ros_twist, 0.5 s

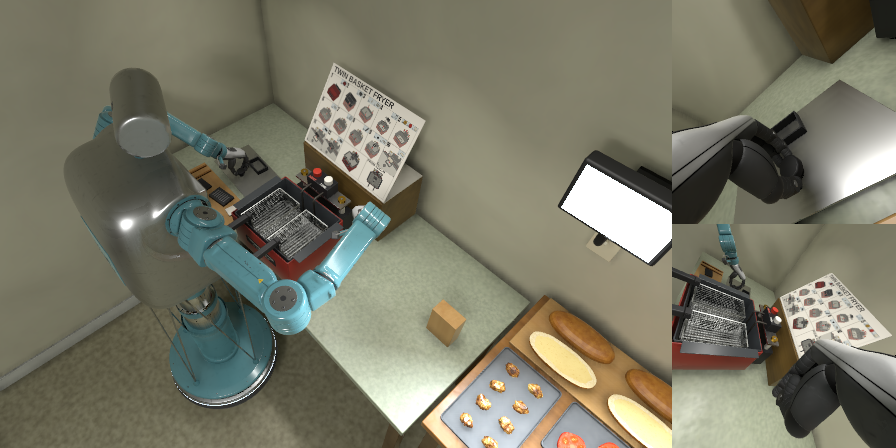R 402 -419 1132, 0 0 -100, 64 77 0, 0, tips 21 44 81, 17 48 124, 6 44 75. L 424 300 842, 0 1 -100, -100 -10 0, 26, tips 15 -27 124, 21 -70 126, 4 -67 125. Base. Camera -144 -946 2139, 41 47 -78, 75 -66 -1

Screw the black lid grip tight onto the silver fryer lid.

right_twist: {linear: {x: 0.000, y: 0.000, z: 0.000}, angular: {x: 0.00, y: 0.00, z: 0.00}}
right_gripper: {position: 0.000}
right_thumb: {thumb_x: 0.000, thumb_y: 0.000, thumb_z: 0.000}
right_index: {index_x: 0.000, index_y: 0.000, index_z: 0.000}
right_middle: {middle_x: 0.000, middle_y: 0.000, middle_z: 0.000}
left_twist: {linear: {x: -0.002, y: -0.001, z: 0.001}, angular: {x: -0.01, y: -0.01, z: -0.85}}
left_gripper: {position: 0.011}
left_thumb: {thumb_x: 0.000, thumb_y: 0.000, thumb_z: -0.001}
left_index: {index_x: 0.000, index_y: -0.002, index_z: -0.002}
left_middle: {middle_x: 0.000, middle_y: 0.000, middle_z: 0.000}
cmd_vel: {linear: {x: 0.000, y: 0.000}, angular: {z: 0.000}}
